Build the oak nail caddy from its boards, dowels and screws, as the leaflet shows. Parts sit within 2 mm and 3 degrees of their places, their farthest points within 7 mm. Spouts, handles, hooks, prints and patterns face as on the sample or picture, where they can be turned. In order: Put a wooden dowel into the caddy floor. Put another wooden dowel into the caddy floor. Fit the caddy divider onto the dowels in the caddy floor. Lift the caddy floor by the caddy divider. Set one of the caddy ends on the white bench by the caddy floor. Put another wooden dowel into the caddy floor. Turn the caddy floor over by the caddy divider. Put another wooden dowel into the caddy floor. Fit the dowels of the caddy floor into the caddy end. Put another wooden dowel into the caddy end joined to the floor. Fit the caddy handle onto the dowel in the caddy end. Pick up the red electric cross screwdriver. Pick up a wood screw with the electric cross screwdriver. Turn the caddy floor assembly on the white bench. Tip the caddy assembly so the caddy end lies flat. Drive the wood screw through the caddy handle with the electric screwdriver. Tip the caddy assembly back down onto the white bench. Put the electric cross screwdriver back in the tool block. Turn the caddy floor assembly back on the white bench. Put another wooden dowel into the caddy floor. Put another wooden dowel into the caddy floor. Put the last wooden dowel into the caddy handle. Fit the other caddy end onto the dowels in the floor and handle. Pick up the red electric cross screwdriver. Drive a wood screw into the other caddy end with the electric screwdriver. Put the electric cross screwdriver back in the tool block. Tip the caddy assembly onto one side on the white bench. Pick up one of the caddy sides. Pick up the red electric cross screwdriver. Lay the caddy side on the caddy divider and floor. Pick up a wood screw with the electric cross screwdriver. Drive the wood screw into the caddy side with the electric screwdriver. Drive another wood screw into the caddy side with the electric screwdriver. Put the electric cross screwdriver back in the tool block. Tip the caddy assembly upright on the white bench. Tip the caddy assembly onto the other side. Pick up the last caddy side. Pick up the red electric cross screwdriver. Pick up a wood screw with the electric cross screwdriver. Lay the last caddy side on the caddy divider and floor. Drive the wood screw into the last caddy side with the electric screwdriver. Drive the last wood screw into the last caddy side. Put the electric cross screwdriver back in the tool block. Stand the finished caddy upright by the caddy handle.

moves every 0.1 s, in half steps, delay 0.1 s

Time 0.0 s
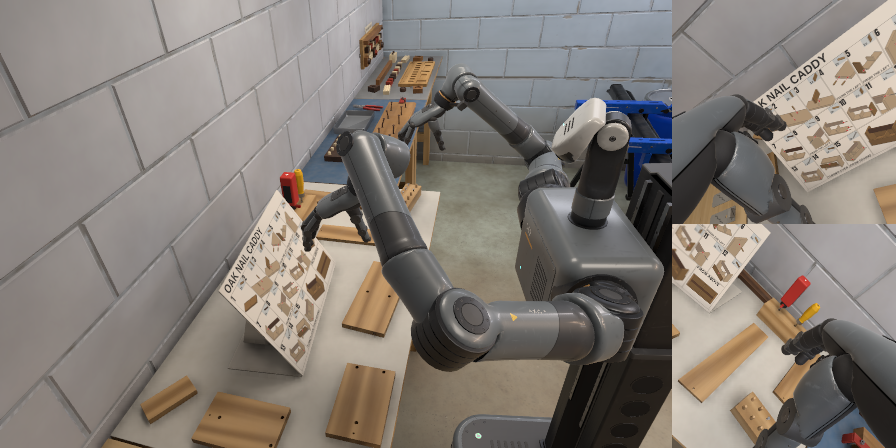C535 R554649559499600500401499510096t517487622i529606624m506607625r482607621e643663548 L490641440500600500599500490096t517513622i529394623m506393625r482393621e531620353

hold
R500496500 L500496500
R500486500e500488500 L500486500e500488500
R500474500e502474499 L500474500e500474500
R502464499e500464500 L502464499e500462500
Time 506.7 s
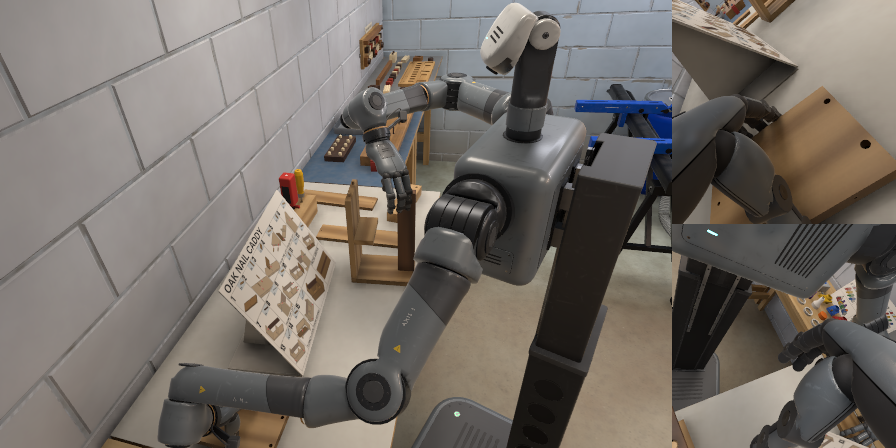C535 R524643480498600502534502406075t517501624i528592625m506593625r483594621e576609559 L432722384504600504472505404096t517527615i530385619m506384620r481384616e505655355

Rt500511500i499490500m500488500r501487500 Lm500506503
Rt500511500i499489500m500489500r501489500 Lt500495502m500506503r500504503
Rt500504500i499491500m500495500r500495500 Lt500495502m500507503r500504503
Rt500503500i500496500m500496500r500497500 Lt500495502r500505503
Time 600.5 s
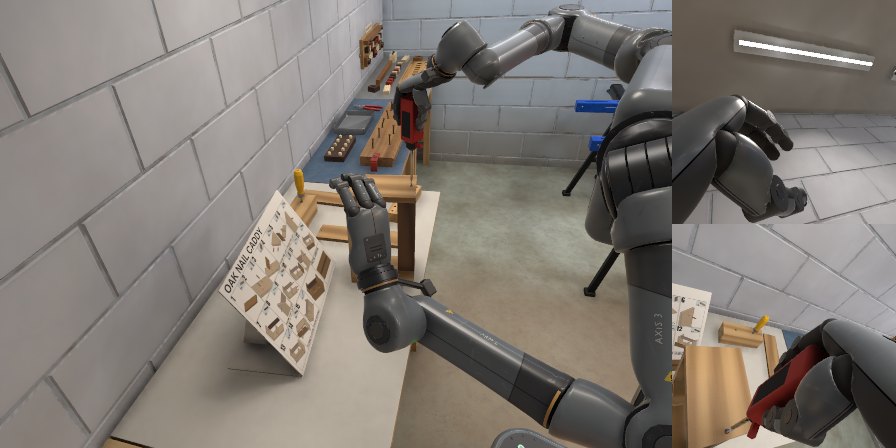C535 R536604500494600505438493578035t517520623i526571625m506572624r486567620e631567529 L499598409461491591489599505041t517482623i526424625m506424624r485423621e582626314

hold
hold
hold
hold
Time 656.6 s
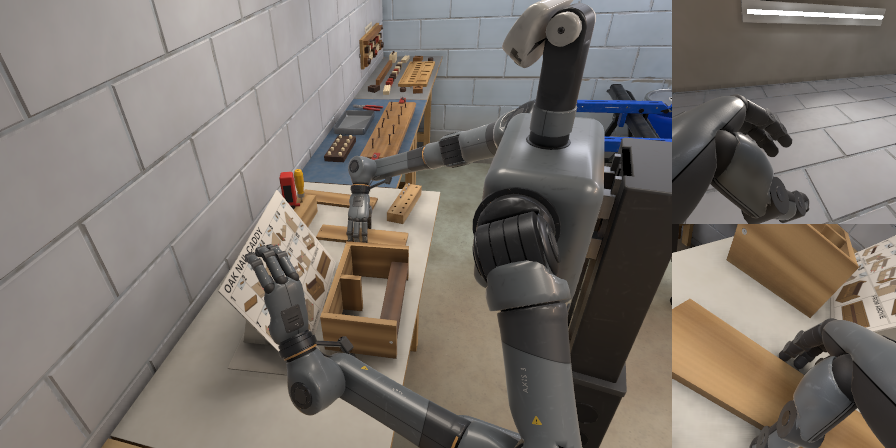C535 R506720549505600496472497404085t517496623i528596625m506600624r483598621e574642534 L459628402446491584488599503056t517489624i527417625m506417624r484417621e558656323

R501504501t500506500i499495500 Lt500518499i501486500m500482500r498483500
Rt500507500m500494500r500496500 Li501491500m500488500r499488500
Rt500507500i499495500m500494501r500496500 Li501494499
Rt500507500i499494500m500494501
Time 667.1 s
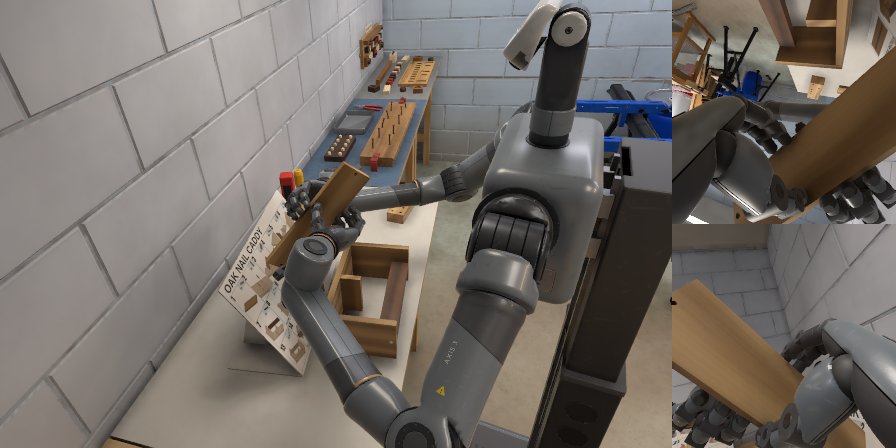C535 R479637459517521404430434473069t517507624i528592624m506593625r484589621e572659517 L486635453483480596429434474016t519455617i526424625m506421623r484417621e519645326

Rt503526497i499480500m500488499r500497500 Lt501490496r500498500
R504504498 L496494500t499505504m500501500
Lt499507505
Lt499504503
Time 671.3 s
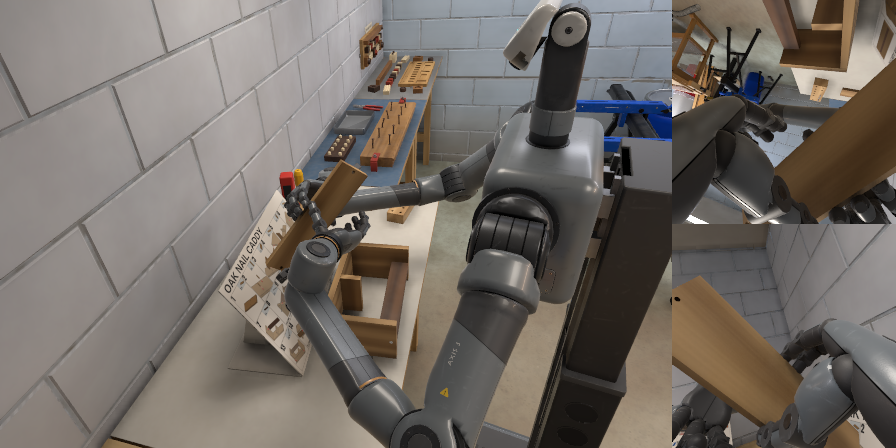C535 R479637459517521404430434473069t515506623i528591625m506592625r484586621e572659517 L488636451483480596429434474096t517511622i529396624m506395625r482394621e520645324

L507502488
L506500486
L506498486499498498500
L504496489497498499500
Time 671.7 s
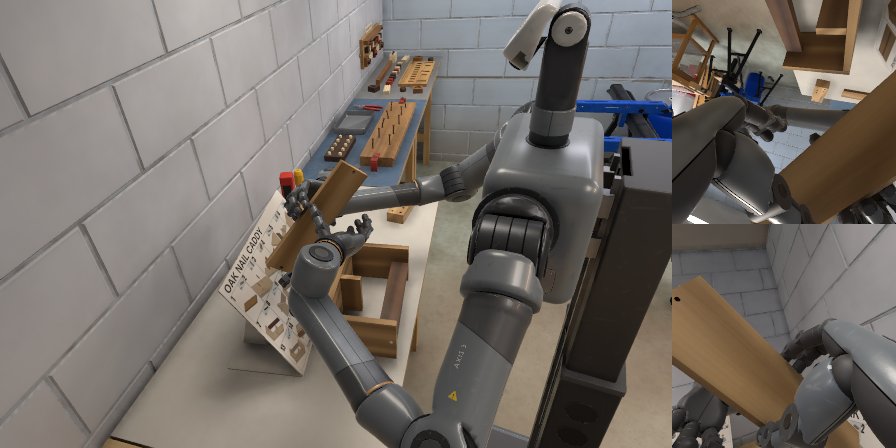C535 R479637459517521404430434473069t515505623i528591625m506592625r484586621e572659517 L489636448482480596429435474096t517512622i529396624m506394625r482394621e524644322

L504492494495496498500
L501490497492494497500
Rt504527497i499482500m500490498r500497500 L500486500492492497500
L500484500492492497500
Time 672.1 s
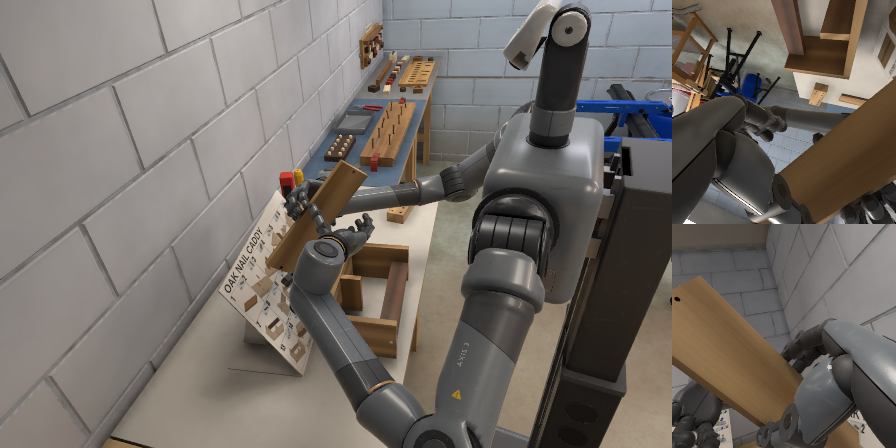C535 R479637459517521404430434473069t516505623i528591625m506591625r484586621e572659517 L489634447478485596429435474096t517512622i529396624m506394625r482394621e523639320

L500486500491492495500
L500488500491492495500
L500486500492492497500
L500486500492494497500
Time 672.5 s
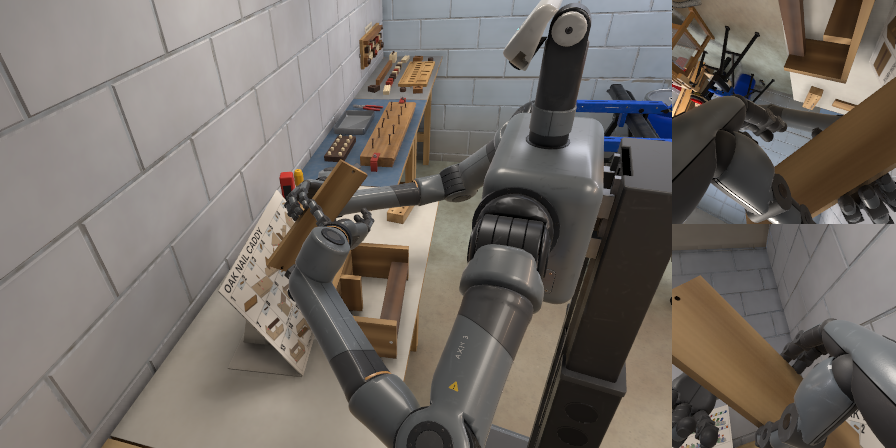C535 R479637459517521404430434473069t517505623i528590625m506591624r484585621e572659517 L489631447472493596429435474096t517512622i529396624m506394625r482394621e520633318

L501486502492494497500
L501486502494494496500
L500488500494494496500
L500494500495496498500
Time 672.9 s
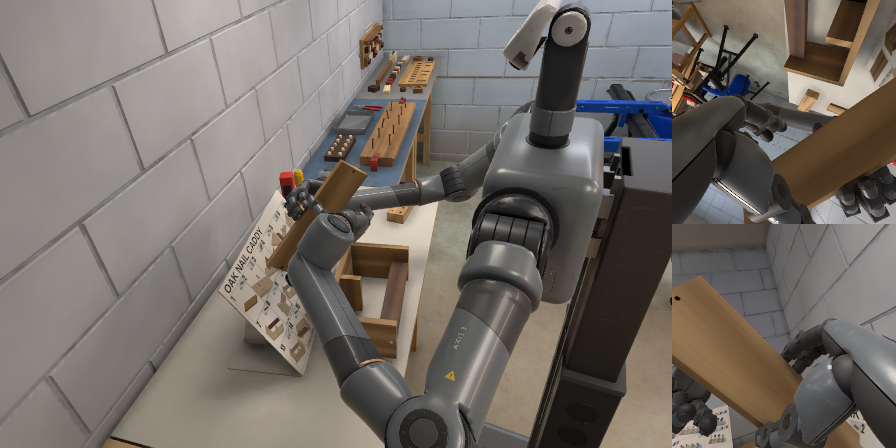C535 R479637459517521404430434473069t517505623i528590625m506591624r484585621e572659517 L488628447467499594428435474096t517512622i529396624m506394625r482394621e517626317

L502496499497498499500
hold
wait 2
L501500502
L502502504
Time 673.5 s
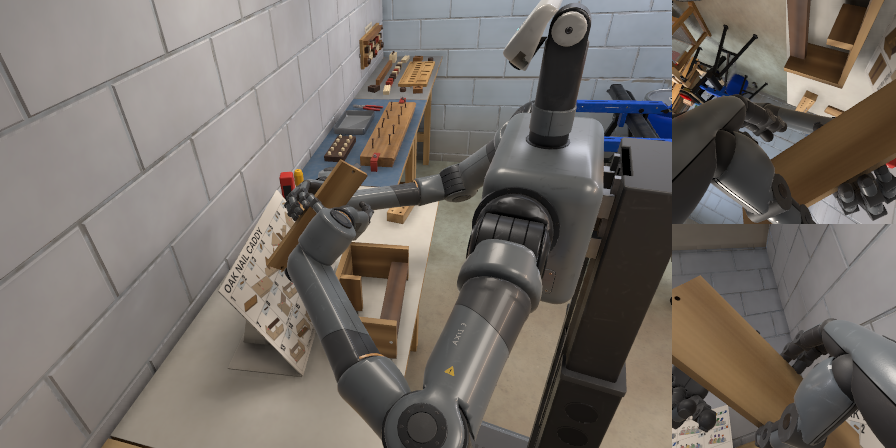C535 R479637459517521404430434473069t517505623i528590625m506591624r484585621e572659517 L489628447466500594428435474096t517512622i529396624m506394625r482394621e517625317

L501504506501498502500
L503506510
L503506512
Ri499483500r499499500 L500506513
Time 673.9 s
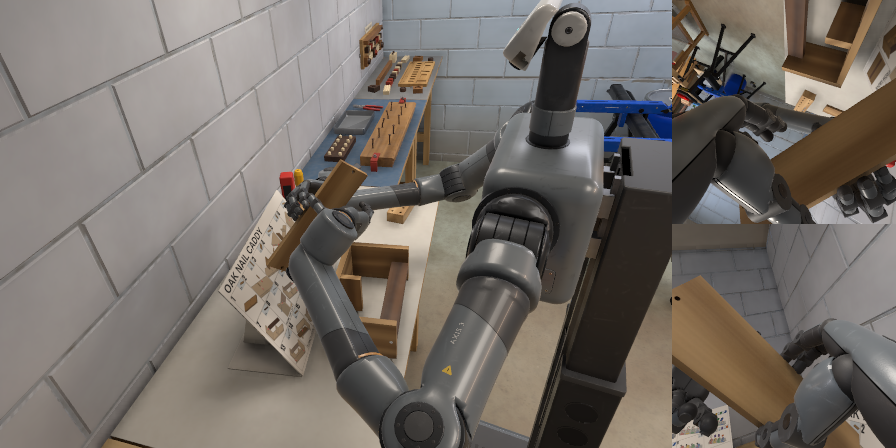C535 R479637459517521404430434473069t517505623i528590625m506591624r484585621e572659517 L489629449465499594429435473096t517512622i529396624m506394625r482394621e515625318

L498504514
L497502513
L497500508
L498498505501500502500
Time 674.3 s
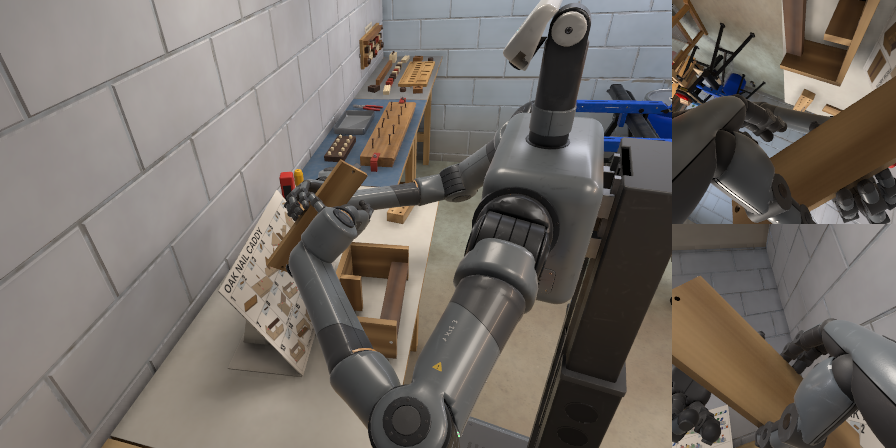C535 R479637459517521404430434473069t517505623i528590625m506591624r484585621e572659517 L488630452465499594429435473096t517512622i529396624m506394625r482394621e512626320

hold
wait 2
L500500500
L499500503
L497500508
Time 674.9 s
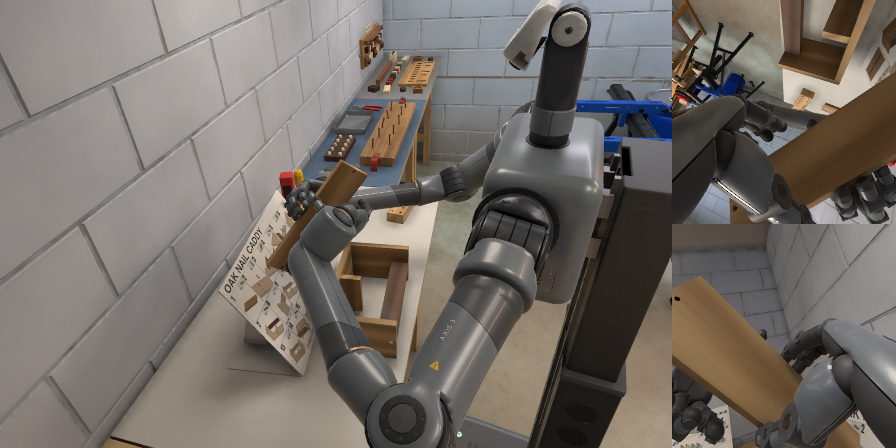C535 R479637459517521404430434473069t517505623i528590625m506591624r484585621e572659517 L488630453465499594429434473096t517512622i529396624m506394625r482394621e512626320

L495498513
L496500515
L495500513
L497500508
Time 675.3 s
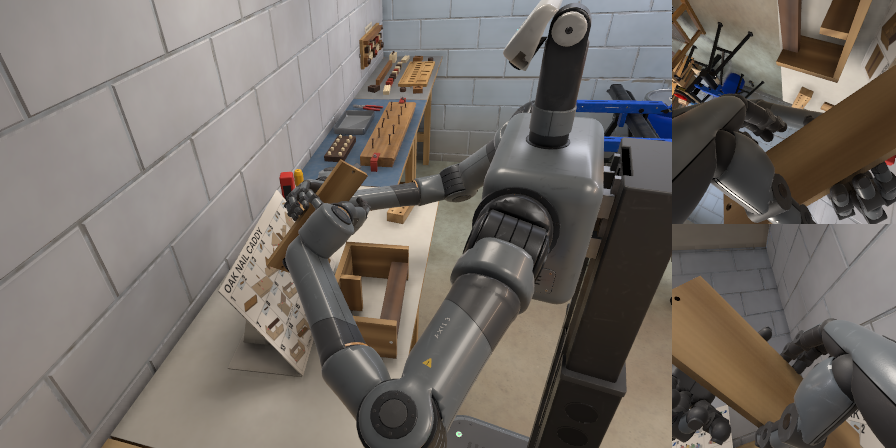C535 R479637459517521404430434473069t517505623i528590625m506591624r484585621e572659517 L487630455465499594429434473096t517512622i529396624m506394625r482394621e509626323

L500498504
Rt504528497i499483499r499499501 L501498502
L500500500
hold
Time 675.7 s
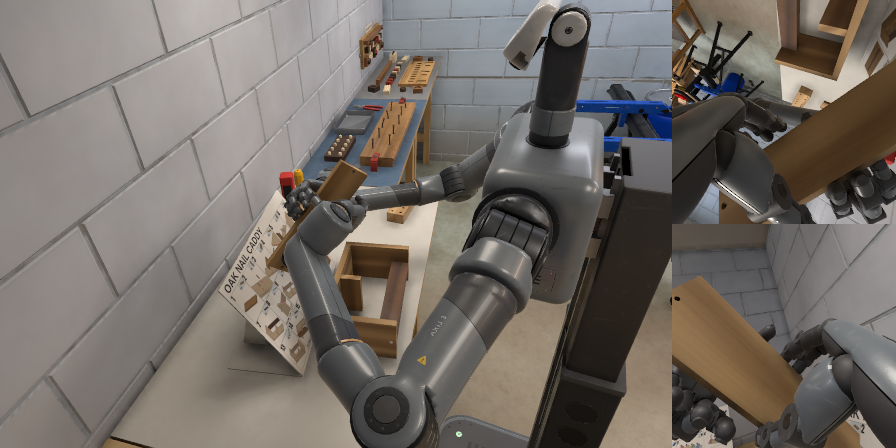C535 R479637459517521404430434473069t517505623i528590625m506591624r484585621e572659517 L487630456465498594429434473096t517512622i529396624m506394625r482394621e508626323

hold
Ri499484500r499500500 Lt500497501i500502501m500502500r500502500
L503500501497500499500t500495502i500504501m500504500r500505500
Li500504501m500504500
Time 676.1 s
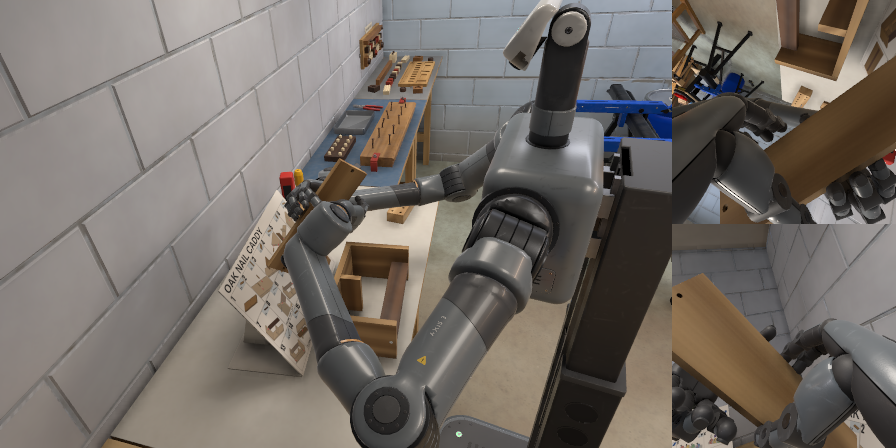C535 R479637459517521404430434473069t518505623i528590625m506591624r484584622e572659517 L486630456465499594429435473096t517511623i529397624m506395625r482395621e508626323

L502498504499498498500t500496501i500505500m500504500r500504500
L502498504499498498500t499494500m500504500r500505500
L501498502499500498500i500503500m500504500
Lt500496500i500504500m500505500r500505500
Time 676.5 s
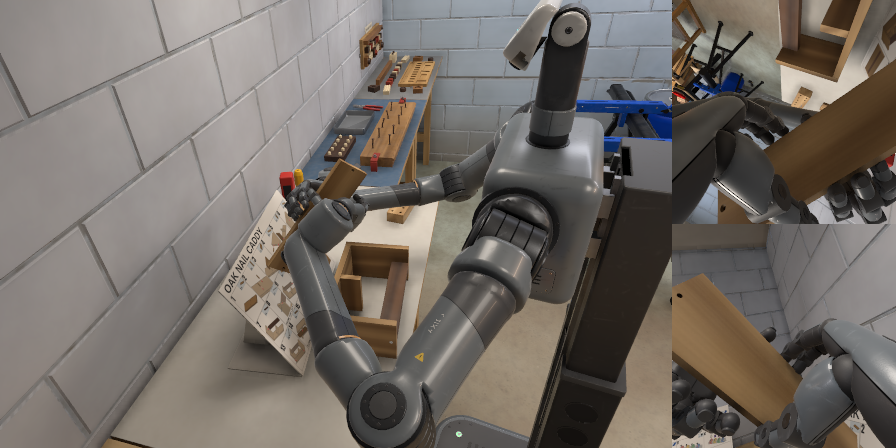C535 R479637459517521404430434473069t518505623i528590625m506591624r484584622e572659517 L487630457465501594429435474084t517503624i528403625m506401625r483402621e507625324

Lt500496500m500505500r500505500
Lt500495500i500503500m500505500r500505500
Li500503500m500505500r500505500
Rt502528497i499483500r499500500 Lt500496500i500503500m500505500r500505500
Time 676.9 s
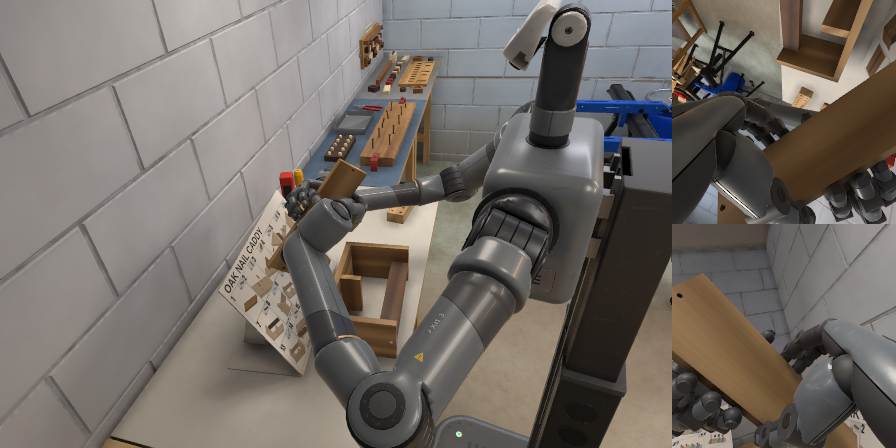C535 R479637459517521404430434473069t518505623i528590625m506591624r484584622e572659517 L487630457465501594428435474074t517498624i528407625m506407625r483408621e507625324

Lt500501500i500503500m500505500r500505500
Lt500499500i500499500m500500499r500499500
Lt500485500i500505500m500503499r500501500
Lt501470498i499514500m500506499r500503500
Lt502461495i498521500m500511500r500506500
hold
Lt503462494i498522499m500513499
Rt501528497i500483500r499499500 Lr500506500
hold
Rt501514500i500491501m500495500 L502496499
